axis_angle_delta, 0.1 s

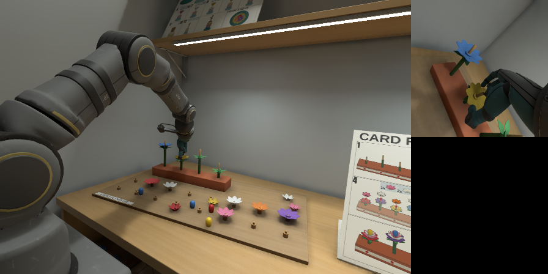R 619 178 95, -1 4 -100, 86 52 1, 31, tips 14 10 92, 13 70 93, 5 36 61. Base. Camera -11 -340 314, 83 54 -16, 55 -83 5

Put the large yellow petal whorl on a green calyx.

position: 0.0 0.0 0.0; gripper: 3.5; thumb: -0.1 -0.3 0.0; index: 0.0 0.2 0.1; middle: 0.0 0.0 0.1
base: 0.0 0.0 0.0
